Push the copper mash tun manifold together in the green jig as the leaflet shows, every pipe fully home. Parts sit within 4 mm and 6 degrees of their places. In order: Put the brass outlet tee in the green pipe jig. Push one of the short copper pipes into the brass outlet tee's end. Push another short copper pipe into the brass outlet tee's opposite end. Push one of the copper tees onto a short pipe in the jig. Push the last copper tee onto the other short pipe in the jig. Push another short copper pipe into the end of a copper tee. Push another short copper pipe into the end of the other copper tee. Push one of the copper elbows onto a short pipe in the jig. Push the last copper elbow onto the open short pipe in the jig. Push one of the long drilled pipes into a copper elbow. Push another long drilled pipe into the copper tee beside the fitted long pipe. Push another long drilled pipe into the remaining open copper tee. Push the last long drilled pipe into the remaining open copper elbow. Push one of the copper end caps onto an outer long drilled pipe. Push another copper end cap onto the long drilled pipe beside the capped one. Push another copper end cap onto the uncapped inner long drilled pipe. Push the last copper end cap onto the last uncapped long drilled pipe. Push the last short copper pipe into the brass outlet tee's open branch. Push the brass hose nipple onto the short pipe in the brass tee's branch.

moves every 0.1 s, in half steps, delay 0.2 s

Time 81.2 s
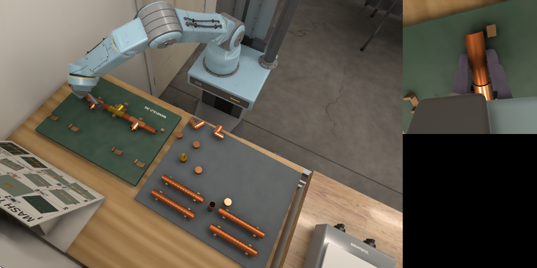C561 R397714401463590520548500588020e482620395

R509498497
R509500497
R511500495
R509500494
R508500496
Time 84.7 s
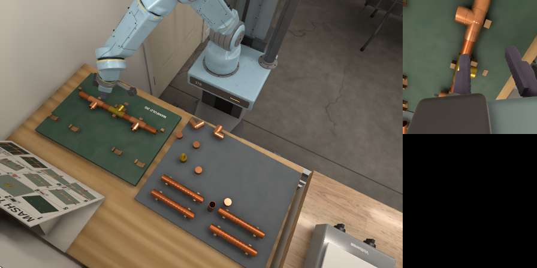C561 R430698391466594495485500599044e500592414

R623498471505424489500
R625500470505422489500
R623500474507426490500
R622502475508426491500
R623502474510426492500
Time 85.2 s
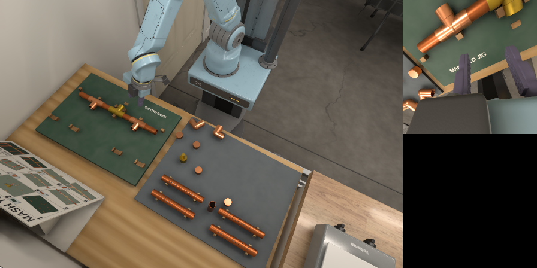C561 R465698383484597482423499563044e507584428

R623502474512424494500
R623502474511424495500
R619504476511426498500
R621510477513424499500
R619518476512424501500
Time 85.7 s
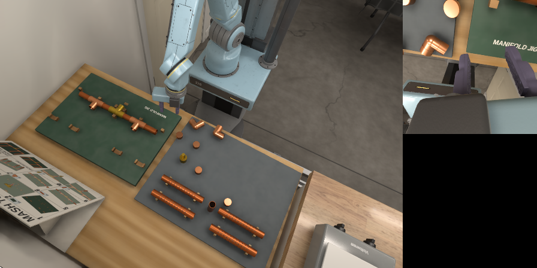C561 R498699376500599487400499496044e514582428

R618528477510424502500
R612534478509426504500
R599536481507434505500
R585532483505444503500
R560522488505460503500
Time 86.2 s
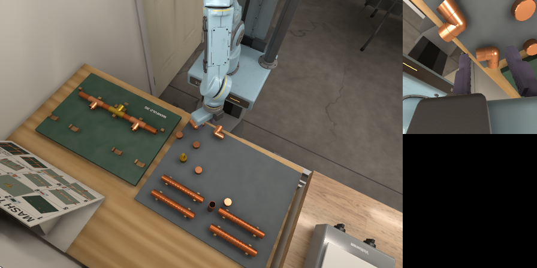C561 R529706371502600498426500432044e521586414

R535514492503476502500
R517506497500488500500
hold
R500500500
hold
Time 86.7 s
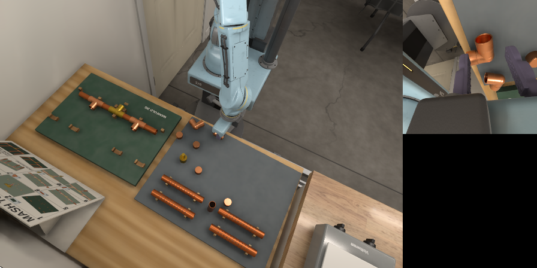C561 R538709369500600500443500418044e525588408

hold
R500504500500498500500
R499510502500494500500
R499522502500492500500
R498530499500492500500
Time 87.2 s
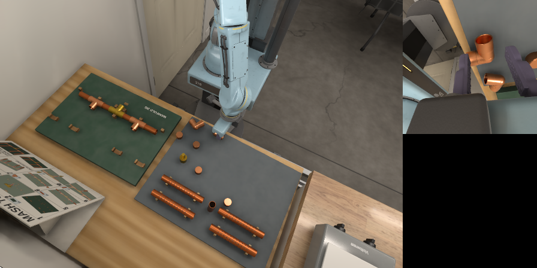C561 R538711369500600500444500417044e525589407

R498532496
R495528494
R497518493
R497508493
hold
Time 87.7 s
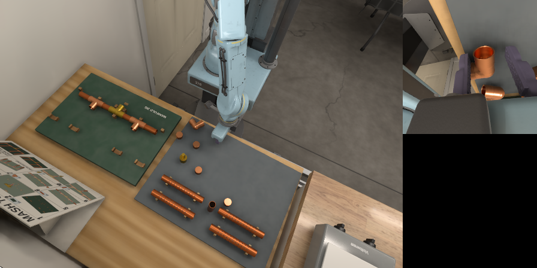C561 R537718368500600500447500415044e525593400

hold
R500500500500500500460
R500500500500500500460
R500500500500500500460
hold
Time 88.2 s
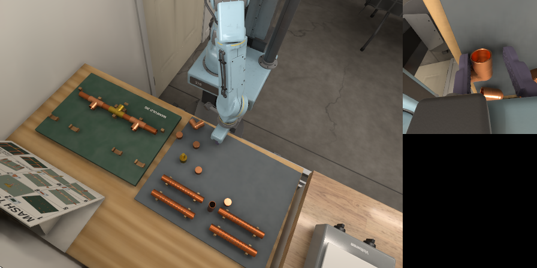C561 R537718367500600500447500415030e525594400

hold
hold
hold
hold
R500492500
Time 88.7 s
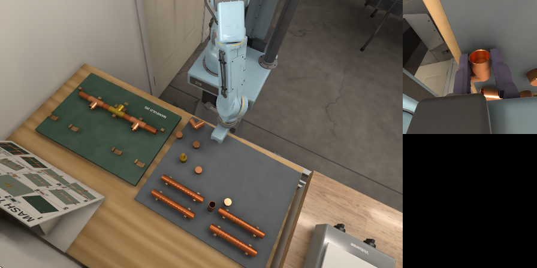C561 R537718367500600500447500415025e525594400

R497484500
R492470501499502502500
R481460503502506501500
R459456510502512501500
R434460515500520500500
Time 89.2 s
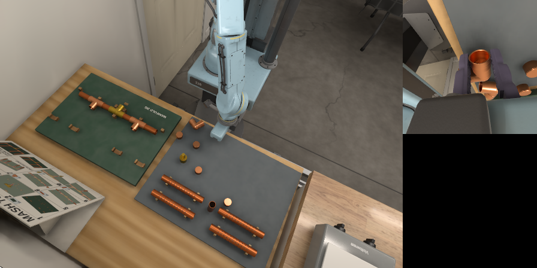C561 R536713367500600500446500416025e524592403

R407468521500526500500
R390478526500530500500
R381484527500534500500
R377486529500536500500
R380490529500534500500
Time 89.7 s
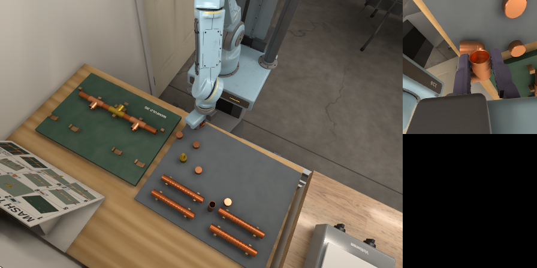C561 R509704374500600500426500433025e512586419

R377494529500536500500
R375496530502536501500
R380496529502534501500
R379498530500534500500
R377498529499534502500
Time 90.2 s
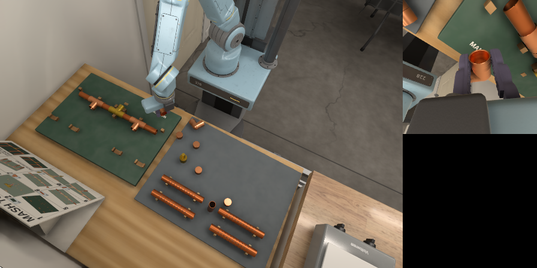C561 R476702382501600500408501461025e499587426

R376498528500536503500
R380496529502536501500
R380496529500534500500
R377498529500534500500
R377498529500536500500
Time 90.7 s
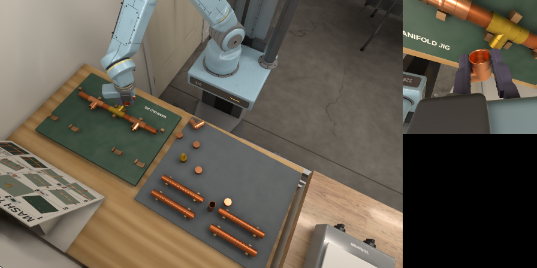C561 R443701390501600500400501493025e485594429

R379498528499536502500
R377498529500536503500
R382500530502534501500
R383504528500534500500
R390508526499532502500
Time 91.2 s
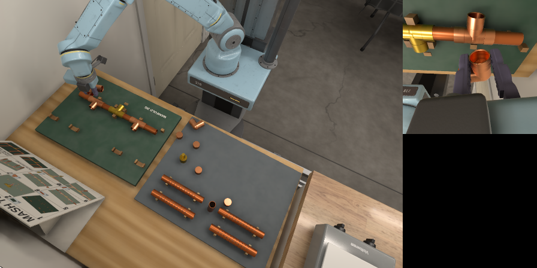C561 R409701398500600500404500527025e469607430

R410522520500526503500
R434536515502518501500
R463542508500510500500
R483544503500506500500
R498534499
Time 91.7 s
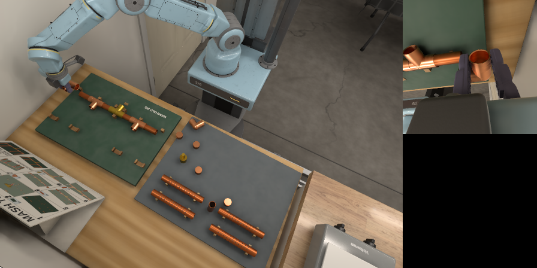C561 R387707403500600500411500546025e456623430

R504522498
R503510500
hold
hold
hold
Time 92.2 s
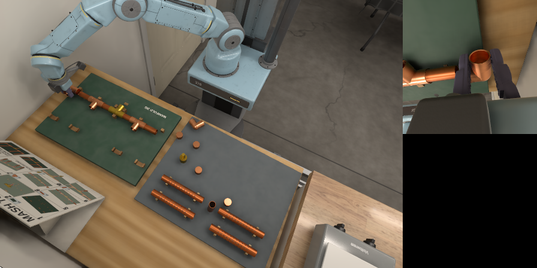C561 R387713403500600500412500547025e455626429

R501502498499500502500
R503504500
R504506501
R506508499
R505508496
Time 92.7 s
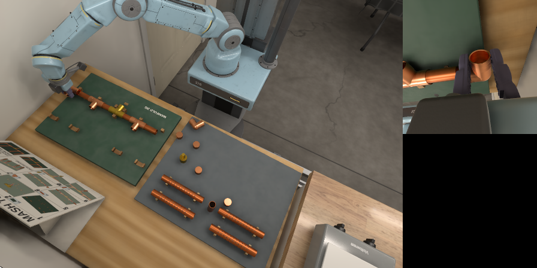C561 R388714402499600500412500547025e455625429

R505506496
R508504496
R509502497
R511502495
R509502494
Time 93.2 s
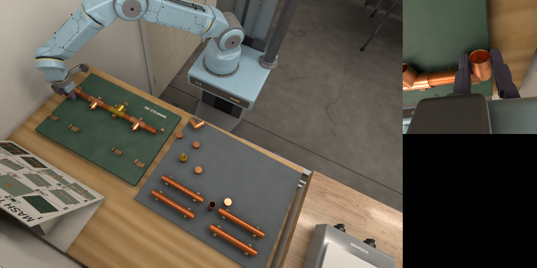C561 R390715401499600500412500547025e456625428

R509502494
R508502496
R508502496
R506502495
R506502495
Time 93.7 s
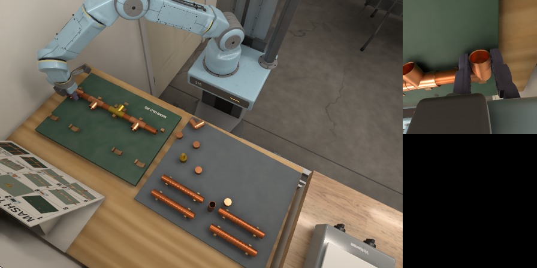C561 R392715400500600500412500547025e457623428

hold
R504502498
hold
hold
R500500500500500500500
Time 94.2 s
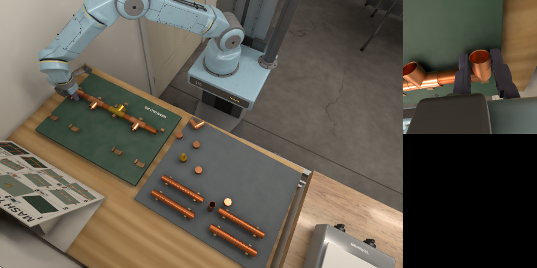C561 R392715400499600500412499547025e457623428

hold
hold
hold
R500500500500500500511
hold
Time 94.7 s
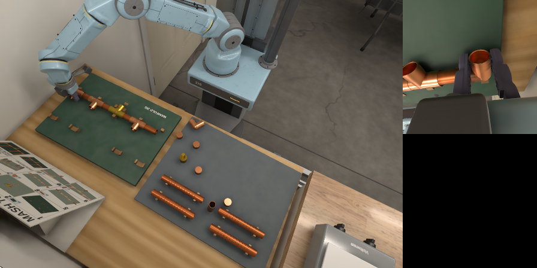C561 R392715400499600500412499547025e457623427

hold
hold
hold
hold
R502500497
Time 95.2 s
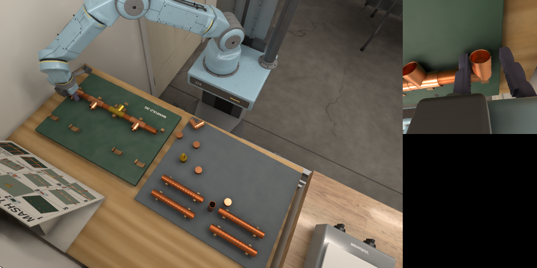C561 R392715400499600500412499547036e457623428

R505498496498502499500
R505488496
R504476498
R505462496500502500500
R512454496500506500500
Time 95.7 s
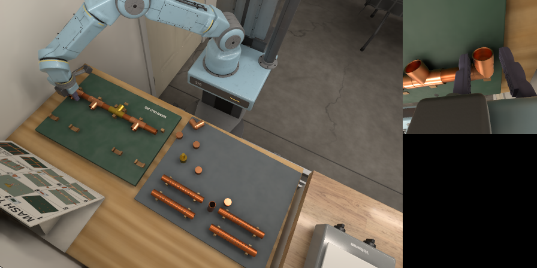C561 R393713399500600499412500548036e458622428

R532456493500516500500
R554466489500528500500
R580484483500542500500
R601496478500554500503
R611504477500558500500
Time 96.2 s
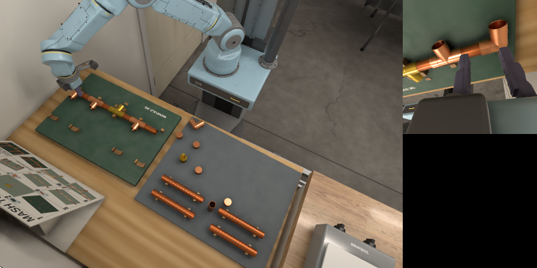C561 R405703397499600499425500566036e468609426

R616506476500560500500
R616508476501562498500
R615508475501560498500
R618508475500562500500
R616508476500560500500
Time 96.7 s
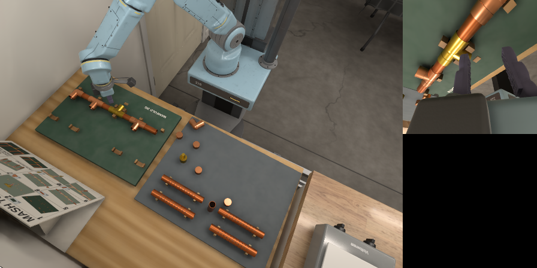C561 R437705390500600500473500596039e488597417

R616508476500560500503
R615508475500562500500
R615508475500562500500
R618508475500562500500
R619508476500562500500
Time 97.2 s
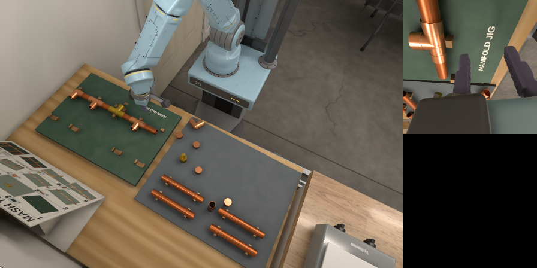C561 R469707383499600500530501595042e510591410

R614508477500560500500
R604508477498556499500
R587506480498546499503
R562504487500534500500
R539502493500520500500
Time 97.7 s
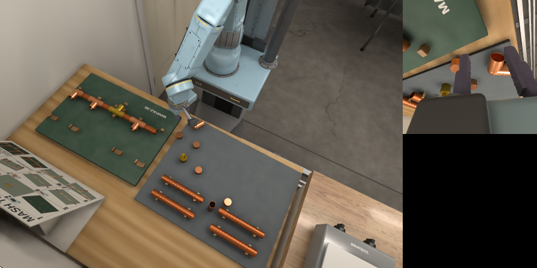C561 R498709377500600500575501566043e531589405

R518502495500510500500
R506500499
R500500500
hold
hold
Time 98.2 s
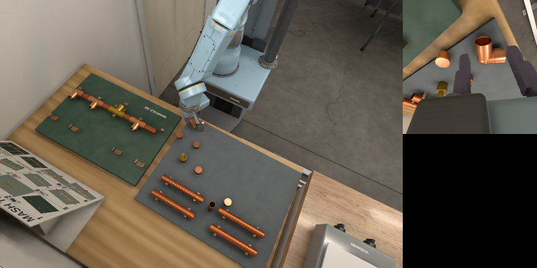C561 R503710376499600500581501558045e536589404

hold
R501504498501502498500
R501510496501506498500
R501520496500508500500
R502528497498506499500
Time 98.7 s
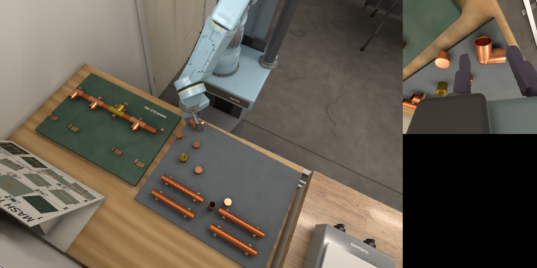C561 R503711376500600501582500557045e535590403

R504532501498504499500
R508530503
R509518504
R505508503
hold
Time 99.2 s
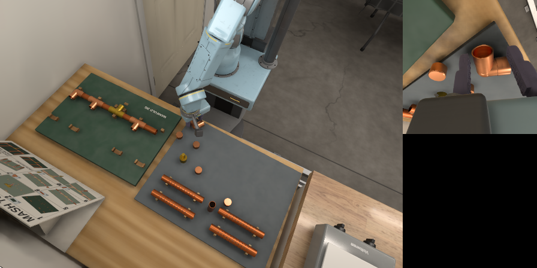C561 R505718376500600500584500554045e532594398

R502500501
R502500501500500500460
R500500500500500500460
R500500500500500500460
R500500500500500500464
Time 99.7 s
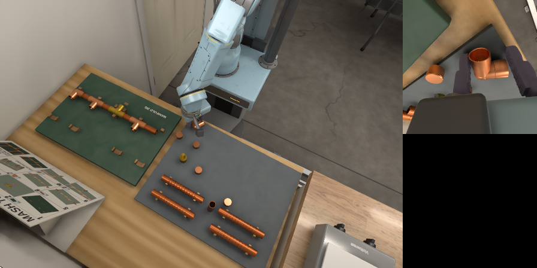C561 R505718376500600500584500554036e532594398

hold
hold
hold
hold
R498494499500498500500
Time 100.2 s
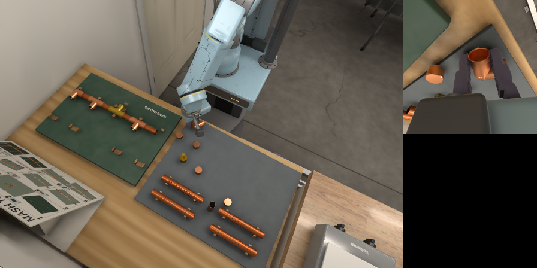C561 R505718376500600500584500554025e532594398

R497488498500492500500
R495478494500478500500
R491470489500464500500
R486462485500446500500
R483460483502434501500
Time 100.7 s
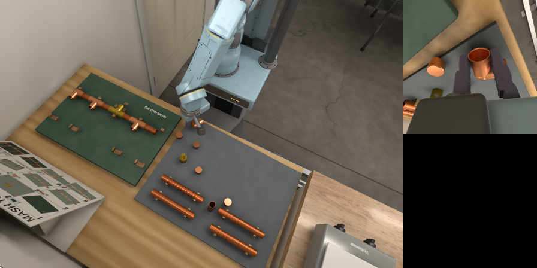C561 R504714375500600500574500567025e533591401

R478460475500426500500
R476468471500424500500
R472476471500424500500
R470480467500422500500
R468484466500424500500
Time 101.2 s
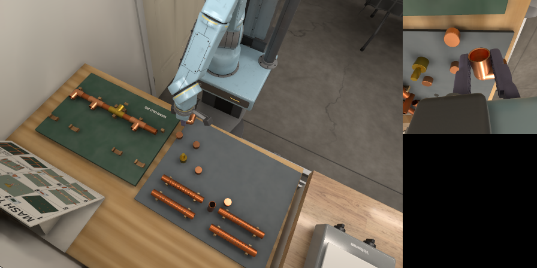C561 R498704368500600500514500599025e527588407

R466488464500424500500
R467490463500424500500
R466492462500424500500
R466498464500426500500
R467504467498430499500
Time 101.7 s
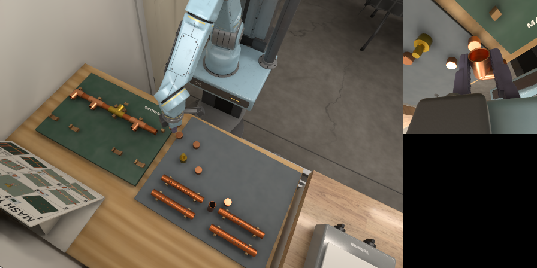C561 R489701358500600499444501583025e517591406

R475518473498444499500
R482534480500458500500
R490544490500476500500
R492544497500490500500
R496532499
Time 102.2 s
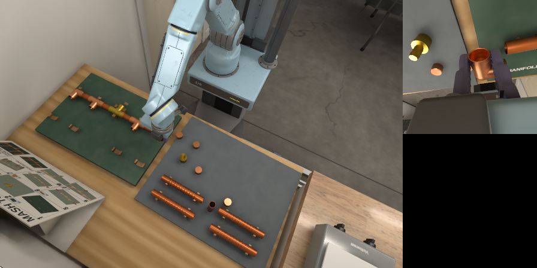C561 R482707352501600499413501549025e508597401

R499518502
R499508502
hold
hold
hold
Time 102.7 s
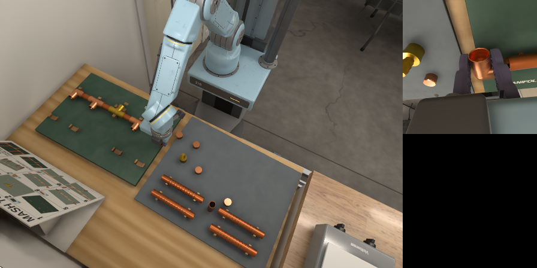C561 R482712352501600499412501548025e506600399

hold
R502502501
R502504504
R501508506
R500508507
